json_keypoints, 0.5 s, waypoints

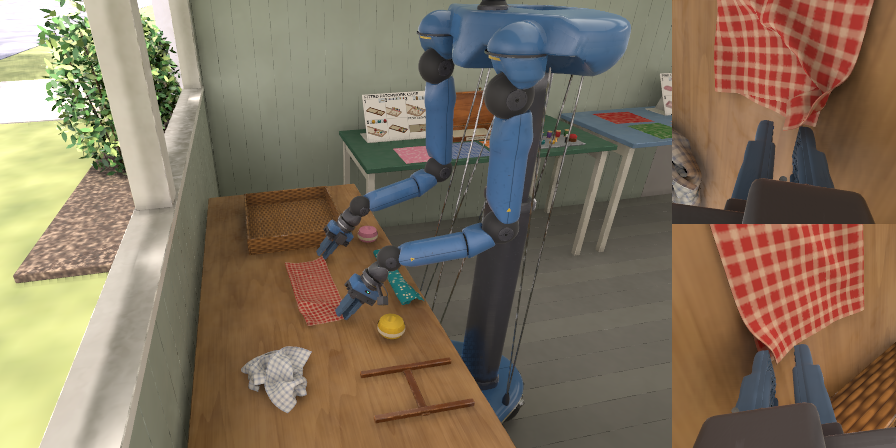R 479 -186 34, 63 0 -78, 78 0 63, 18. L 485 158 33, 63 0 -77, -77 0 -63, 18. Base. Camera 730 1223 929, -18 -86 -48, -98 22 -2
{"right": {"points": [403.8, -186.3, 126.7, 464.8, -186.0, 21.6, 494.1, -186.1, 45.5]}, "left": {"points": [409.0, 159.0, 125.5, 470.3, 158.4, 20.6, 499.7, 158.4, 44.6]}, "base": [0.0, 0.0, 0.000]}

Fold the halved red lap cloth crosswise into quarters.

{"right": {"points": [395.1, -184.1, 161.4, 444.2, -183.9, 49.6, 481.9, -184.0, 75.5]}, "left": {"points": [396.1, 166.6, 158.8, 445.7, 166.3, 47.3, 482.0, 166.2, 72.1]}, "base": [0.1, 0.0, 0.000]}
